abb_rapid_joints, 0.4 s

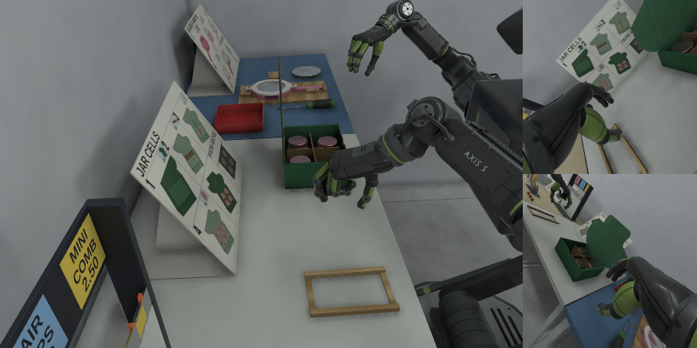R joints 130 110 -87 112 126 -79 -27, 311 -410 1005, 33 27 -90, 69 58 43, 54, tips 15 12 124, 24 81 125, 6 82 125, -10 41 66, -21 39 60. L joints 126 60 -96 127 82 -72 56, 431 176 972, 15 -3 -99, -96 25 -15, 54, tips 15 -12 125, 24 -81 126, 6 -82 126, -10 -40 66, -21 -39 60. Torso joints 234. Base. Camera 525 803 1453, 8 -83 -56, -100 -5 -7
T_ROB_R: MoveAbsJ [130.2,109.7,-86.7,111.8,125.9,-78.7,-26.6], vmax, fine, tool0;
T_ROB_R: g_MoveTo 54.3;
T_ROB_R: Set_thumb [14.9,11.9,124.4];
T_ROB_R: Set_index [23.6,80.8,125.3];
T_ROB_R: Set_middle [6.0,81.5,125.5];
T_ROB_R: Set_ring [-9.9,40.6,65.9];
T_ROB_R: Set_little [-21.5,39.3,59.8];
T_ROB_L: MoveAbsJ [125.7,60.1,-96.2,126.7,82.0,-72.2,56.3], vmax, fine, tool0;
T_ROB_L: g_MoveTo 54.3;
T_ROB_L: Set_thumb [14.9,-12.1,124.6];
T_ROB_L: Set_index [23.7,-81.4,125.5];
T_ROB_L: Set_middle [6.3,-81.6,125.6];
T_ROB_L: Set_ring [-9.7,-40.4,65.8];
T_ROB_L: Set_little [-21.3,-38.8,59.6];
Set_torso [233.8];
Set_base [0.0,0.0,0.0];

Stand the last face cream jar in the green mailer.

T_ROB_R: MoveAbsJ [130.2,109.7,-86.8,111.6,126.0,-78.7,-26.8], vmax, fine, tool0;
T_ROB_R: Set_thumb [14.9,12.0,124.4];
T_ROB_R: Set_index [23.6,80.9,125.3];
T_ROB_R: Set_middle [5.9,81.4,125.5];
T_ROB_R: Set_ring [-9.9,40.6,66.0];
T_ROB_R: Set_little [-21.4,38.9,59.2];
T_ROB_L: MoveAbsJ [125.7,59.9,-96.2,126.6,82.0,-72.3,56.4], vmax, fine, tool0;
T_ROB_L: g_MoveTo 54.4;
T_ROB_L: Set_thumb [14.8,-12.2,124.6];
T_ROB_L: Set_index [23.6,-81.2,125.6];
T_ROB_L: Set_middle [6.3,-81.7,125.7];
T_ROB_L: Set_ring [-9.8,-39.8,64.9];
T_ROB_L: Set_little [-21.1,-38.7,59.6];
Set_base [23.9,54.6,-12.7];
